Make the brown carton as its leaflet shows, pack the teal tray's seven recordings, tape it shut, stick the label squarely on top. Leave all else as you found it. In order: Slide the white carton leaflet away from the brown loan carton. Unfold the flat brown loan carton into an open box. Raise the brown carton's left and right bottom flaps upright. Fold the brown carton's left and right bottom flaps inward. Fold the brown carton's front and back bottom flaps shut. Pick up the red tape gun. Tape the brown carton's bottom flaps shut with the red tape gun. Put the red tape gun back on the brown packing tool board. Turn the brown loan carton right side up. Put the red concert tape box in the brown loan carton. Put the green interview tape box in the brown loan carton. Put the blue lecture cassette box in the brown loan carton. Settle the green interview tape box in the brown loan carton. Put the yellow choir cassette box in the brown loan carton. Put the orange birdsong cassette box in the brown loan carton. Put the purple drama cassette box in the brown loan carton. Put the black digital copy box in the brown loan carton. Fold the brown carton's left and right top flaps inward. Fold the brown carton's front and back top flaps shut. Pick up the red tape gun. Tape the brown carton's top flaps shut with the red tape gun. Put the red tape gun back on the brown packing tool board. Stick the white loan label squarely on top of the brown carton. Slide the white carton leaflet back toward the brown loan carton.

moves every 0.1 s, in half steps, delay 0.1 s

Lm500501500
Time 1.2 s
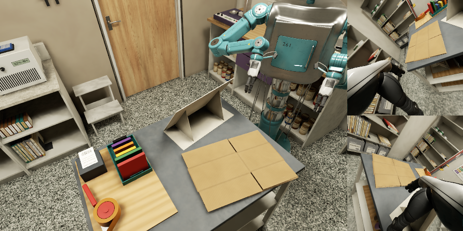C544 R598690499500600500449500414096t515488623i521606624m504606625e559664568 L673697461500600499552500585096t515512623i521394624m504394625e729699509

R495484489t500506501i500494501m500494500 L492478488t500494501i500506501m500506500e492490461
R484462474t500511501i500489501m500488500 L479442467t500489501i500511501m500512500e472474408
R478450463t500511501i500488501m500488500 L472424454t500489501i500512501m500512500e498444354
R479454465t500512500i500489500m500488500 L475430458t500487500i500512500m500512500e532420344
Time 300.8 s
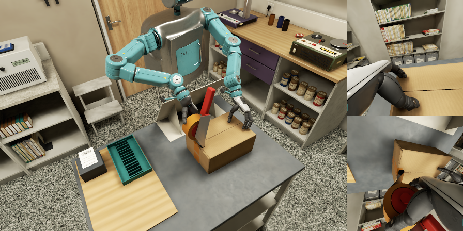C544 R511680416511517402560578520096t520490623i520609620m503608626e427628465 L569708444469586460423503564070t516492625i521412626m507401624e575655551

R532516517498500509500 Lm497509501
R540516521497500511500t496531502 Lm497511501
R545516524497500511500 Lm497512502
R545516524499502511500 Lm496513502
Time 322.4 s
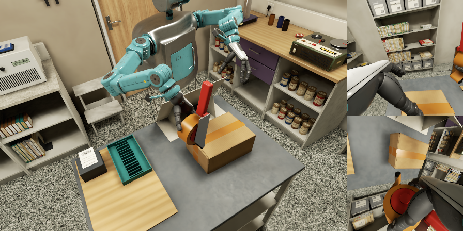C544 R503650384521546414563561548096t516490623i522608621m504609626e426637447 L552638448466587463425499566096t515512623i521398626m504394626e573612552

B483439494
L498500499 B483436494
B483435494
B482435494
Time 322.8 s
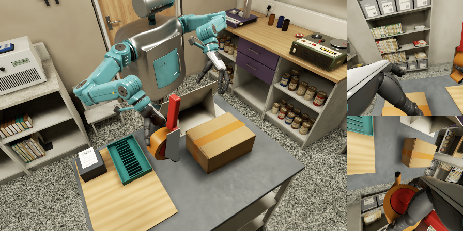C544 R475650368520546413564561547096t516490623i522608621m504609626e400637433 L526638431466587464426499567096t515512623i521398626m504394626e550612536

B482436493
B483439494
B485444494
B486449495
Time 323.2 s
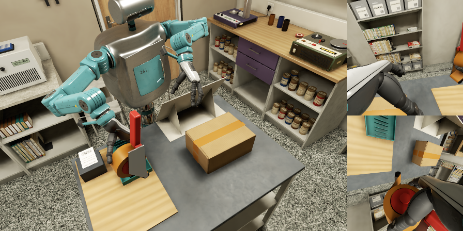C544 R447650353518546413565561546096t516490623i522608621m504609626e373637419 L499638415465587464427499569096t515512623i521398626m504394626e524612519

B488456496
B490464497
B493472497
B495481498
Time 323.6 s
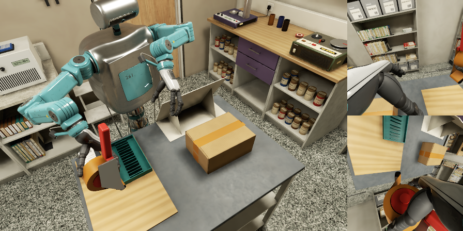C544 R428651343517546413565561545096t516490623i522608621m504609626e354637409 L481638404465587465428499569096t515512623i521398626m504394626e506612507

B497490499
hold
hold
hold
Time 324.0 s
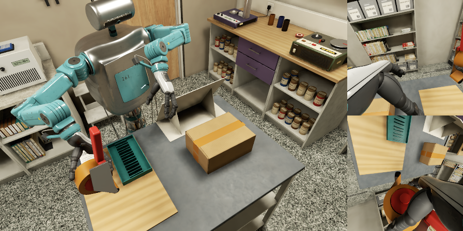C544 R425650341517546413565561545096t516490623i522608621m504609626e349637407 L478638402465587465428499570096t515512623i521398626m504394626e501612504

hold
hold
hold
hold
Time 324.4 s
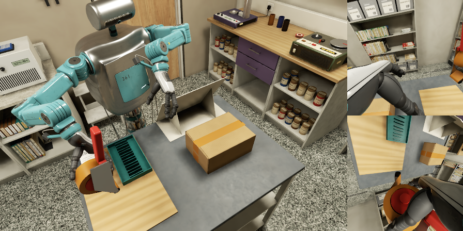C544 R425650341517546413565561545096t516490623i522608621m504609626e349637407 L478638402464587465428499570096t515512623i521398626m504394626e502612504

hold
hold
R492516500510522491500
R486532502522544483500
R482542503527554477500
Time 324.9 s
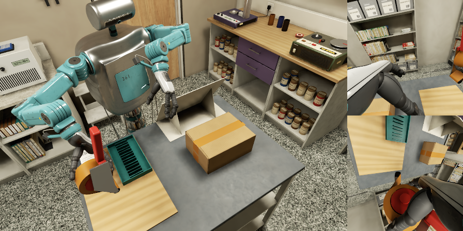C544 R424652341513547413569559542096t516490623i522608621m504609626e349638407 L478638402464587465428499570096t515512623i521398626m504394626e502612504

R482540501527554477500
R484540501526556475500
R487538504525556473500
R487540506523554474500
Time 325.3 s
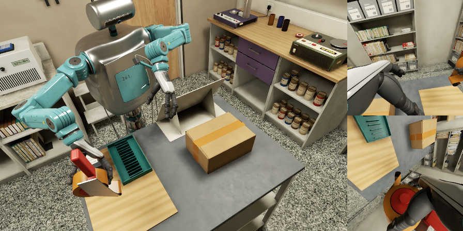C544 R420661341490563423590540520096t516490623i522608621m504609626e347640408 L478638402464587465428499570096t515512623i521398626m504394626e502612504

R487538506521554473500
R489536505521554473500
R490536507520554471500
R492536507520554469500
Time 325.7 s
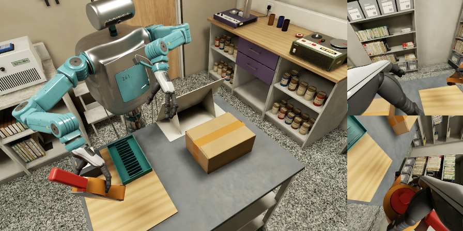C544 R417670343476577441597521488096t516490623i522608621m504608626e346642408 L478638402464587465428499570096t515512623i521398626m504394626e502612504

R494534506518554469500
R495534506517554468500
R495532506517554468500
R497532505517552466500
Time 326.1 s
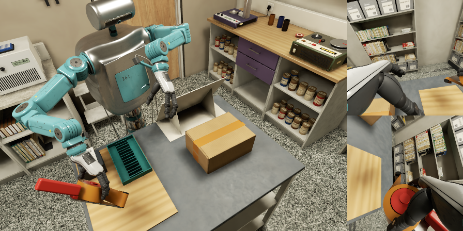C544 R415678345476590462588504453096t516490623i522608621m504608626e344644410 L478638402464587465428499570096t515512623i521398626m504394626e502612504

R497530503515552466500
R497530503514552464500
R497528503514552464500e489500505
R499528502514552462500
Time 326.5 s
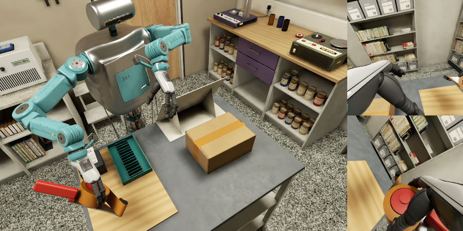C544 R415686346489597480564492423096t516490623i521608621m504608626e342646411 L478638402464587465428499570096t515512623i521398626m504394626e502612504

R499526502514552462500
R497526503513550461500
R494524502513550461500
R494522502513550461500
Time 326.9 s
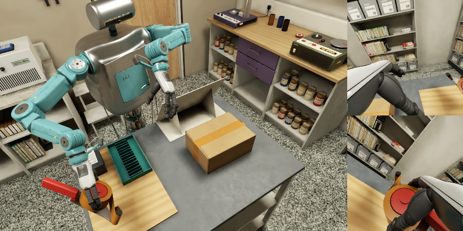C544 R415692347511599491528488405096t516490623i521608621m504608626e339647412 L478638402464587465428499570096t515512623i521398626m504394626e502612504

R494522500513550461500
R494522500513548459500
R492522500513548459500
R490520501513548459500
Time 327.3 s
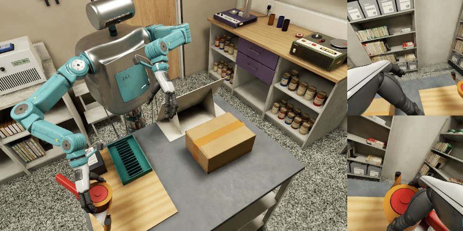C544 R415697347536593491491494401096t516490623i521608621m504608626e337648414 L478638402464587465428499570096t515512623i521398626m504394626e502612504

R490518501511546461500
R494510502507530475500
R498502501
hold
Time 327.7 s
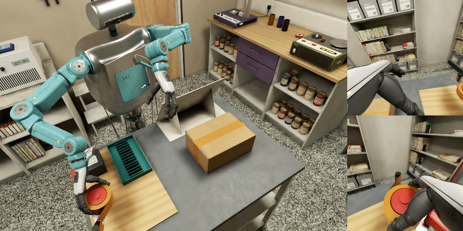C544 R414701347555582484462508408096t515490623i521608621m504608626e335649415 L478638402464587465428499570096t515512623i521398626m504394626e502612504

hold
hold
R499498502
R499496504
R499496504502500499500
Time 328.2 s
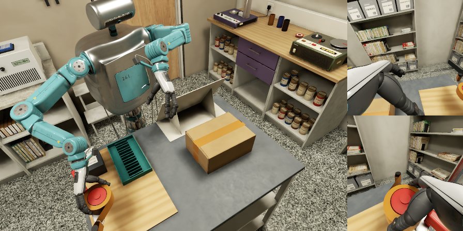C544 R414701347555582484462508408096t515490623i521608621m504608626e335649415 L478638402464587465428499570096t515512623i521398626m504394626e502612504

R499496502
hold
hold
hold
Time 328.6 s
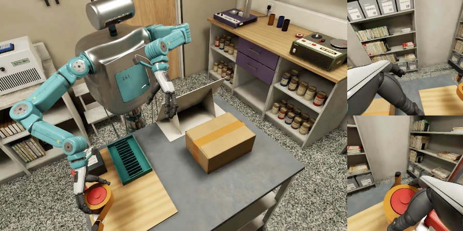C544 R414701347556582485462509408096t515490623i521608621m504608626e335649415 L478638402464587465428499570096t515512623i521398626m504394626e502612504

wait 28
Ri500481504
hold
hold
hold
hold
R501534502
R501572504
R502594506
R500592506e517538501
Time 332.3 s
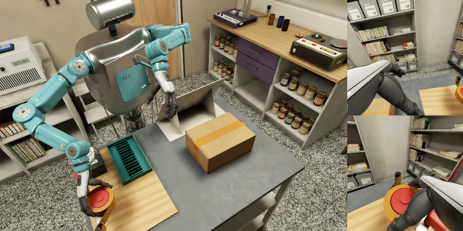C544 R414710348556582485462509408096t515490623i521608621m504608626e336652415 L478638402464587465428499570096t515512623i521398626m504394626e502612504

R500590506e520538502
R500584506e522542504
R499564504501500502500e518534505
R499540502e511524503
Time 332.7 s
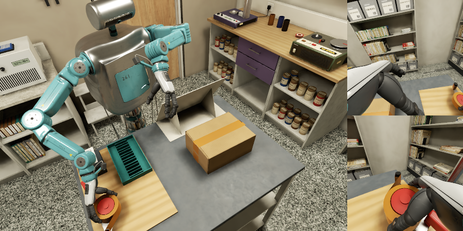C544 R415729349556582485462509408096t515490623i521608621m504608626e340660416 L478638402465587465428499570096t515512623i521398626m504394626e502612504

R500516500e506510500
hold
R500496500
hold
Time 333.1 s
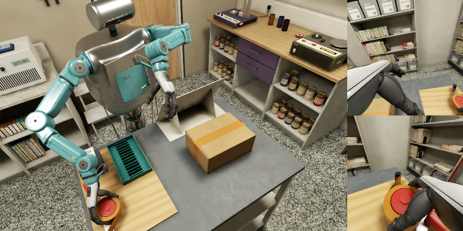C544 R415733349555582485462509408096t515490623i521608621m504608626e341664417 L478638402464587465428499570096t515512623i521398626m504394626e502612504

hold
R500500500t500515503i500491503m500486502
Rt501500500i500500501m500500501
Rt500499500i500501499m500501499
Rt500499500i500501499m500502499
Rt500499500i500502498m500502498
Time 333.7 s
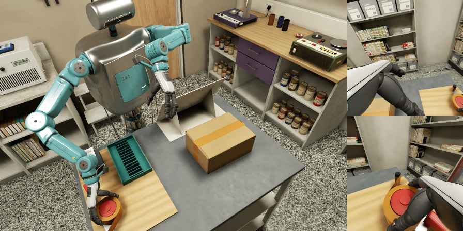C544 R415733349555582485462509408096t515488623i521609621m503610626e342664417 L478638402464587465428499570096t515512623i521398626m504394626e502612504

R499500502500500500500t500499500i500503498m500503498
Rt500493497i500512493m500507495
Rt500487493i500516489m501511491
Rt501486491i500514491
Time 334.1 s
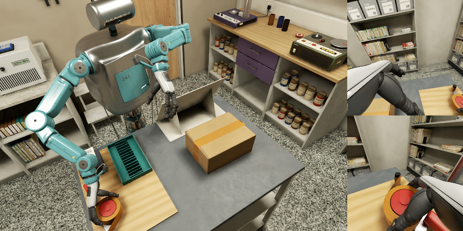C544 R414733349555582485462509408096t515485622i521614617m503614623e341664417 L478638402464587465428499570096t515512623i521398626m504394626e502612504

Rt502491493i500508494
Rt499496497m500502498
Rt499499499i500500501
Ri500498502
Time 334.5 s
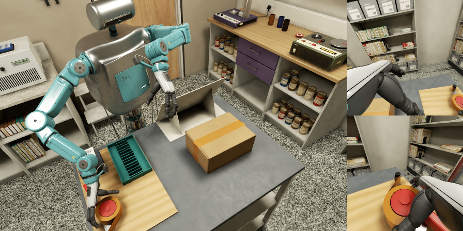C544 R414733349555582485462509408096t516472614i521628608m504623616e341664417 L478638402464587465428499570096t515512623i521398626m504394626e502612504

Ri500496504
Ri500496504
Ri500496504
Ri500497502
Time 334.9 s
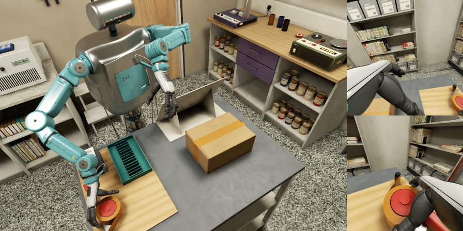C544 R414733349555582485462509408096t515471613i521625612m504623615e341664417 L478638402464587465428499570096t515512623i521398626m504394626e502612504

Ri500498501
R496478501
R488440502
R484408503
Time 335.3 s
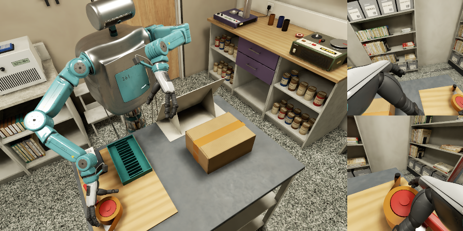C544 R414730349555582485462509408096t515472613i521622614m504623615e341663417 L478638402464587465428499570096t515512623i521398626m504394626e502612504

R487398504
R494398506
R502398506
R506400505
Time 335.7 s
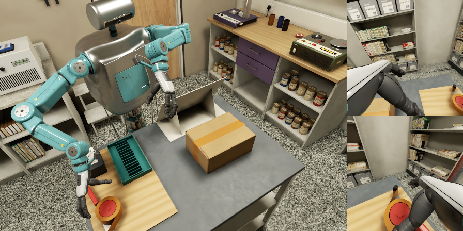C544 R412709350555582484461509408096t515471613i521622614m504623615e334651416 L478638402464587465428499570096t515512623i521398626m504394626e502612504

R507398504
R507420504
R505460503
hold
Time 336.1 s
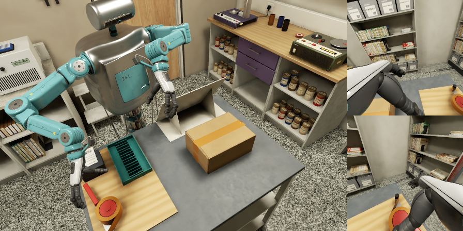C544 R413691351555582485462509408096t515471613i521622614m504623615e332644416 L478638402464587465428499570096t515512623i521398626m504394626e502612504

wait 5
R499500498
hold
hold
hold
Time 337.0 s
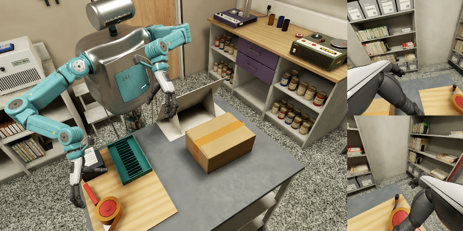C544 R413691351555582485462509408096t515471613i521622614m504623615e332644416 L478638402464587465428499570096t515512623i521398626m504394626e502612504

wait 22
R498508501497500503500m500498501
R488538508486494517500t500505503i500494504m500493504
R477574520472488533500t500511507i500488508m500488508
R471588530465482542500t500511507i500488508m500488508
R472584538462480541500i500488507m500488506
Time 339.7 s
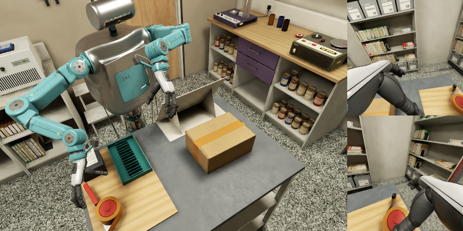C544 R410698352546586479465495406096t515476616i521617618m504616619e332645417 L478638402464587465428499570096t515512623i521398626m504394626e502612504

R475572549459478537500i500488505m500487503
R481562560458474534500t500505502i500487503m500488501
R485550574456470528500t500509503m500488500
R486538586456468522500t500511503i500491500m500488500
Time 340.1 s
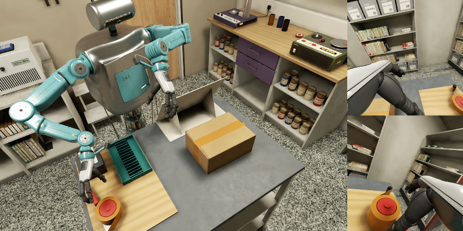C544 R405712360528588462483466408096t515484621i521603625m504602625e330651419 L478638402464587465428499570096t515512623i521398626m504394626e502612504

R488520600457468515500t500509502i500489500m500488500e489516514
R489506610457466509500t500506501i500488500m500488500
R490490612459468504500t500509500i500488500m500488500
R490482612465470500500t500511500i500489500m500488500
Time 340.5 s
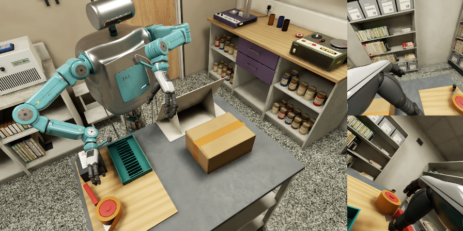C544 R402718381528575440512435425075t515496625i521587625m504585625e328654422 L478638402464587465428499570096t515512623i521398626m504394626e502612504

R491470607468472497500t500511500i500488500m500488500
R490464603472472496500t500511500i500488500m500495500
R489458602473474494500t500511500i500494500m500495500
R488452598472476492500t500511500i500496500m500497500
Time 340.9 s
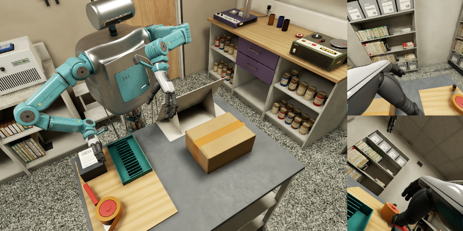C544 R400712403542560432525420446047t515509625i521572626m504571625e325656425 L478638402464587465428499570096t515512623i521398626m504394626e502612504

R489448595474478491500t500511500
R489450587479480492500t500501500i500497500
R493468554486486494500t500507499i500494499m500497499
R498488520t500505500i501500500m500499500
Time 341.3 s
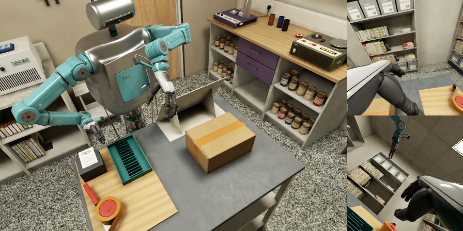C544 R398701423556545431527411464032t515521625i521568626m504568625e322657428 L478638402464587465428499570096t515512623i521398626m504394626e502612504

Rt500507499i500498499m500498500
Rt500502500i500503500m500501500
hold
B497498495
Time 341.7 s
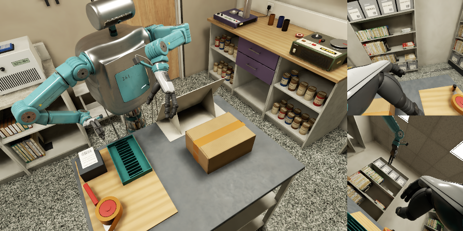C544 R398700426559542431527409468024t515527624i521565625m504566625e322657429 L478638402464587465428499570096t515512623i521398626m504394626e502612504

B488493481
B477486463
B469481451
B468481450
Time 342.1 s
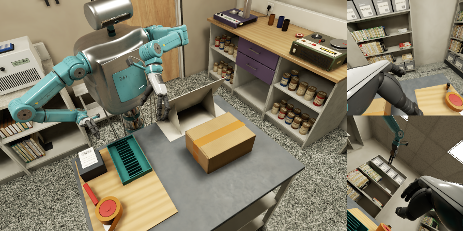C544 R388700428554543428526410466027t515526624i521568625m504568625e311657435 L467638400462586467432498574096t515512623i521398626m504394626e495612501

B474484459
B485491476
hold
hold
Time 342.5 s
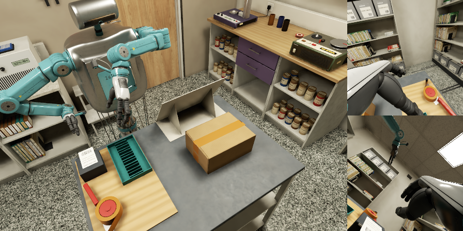C544 R361700435546542422521409463027t515526624i521568625m504568625e288657451 L435638398459587472442499581096t515512623i521398626m504394626e478612494

hold
hold
hold
hold
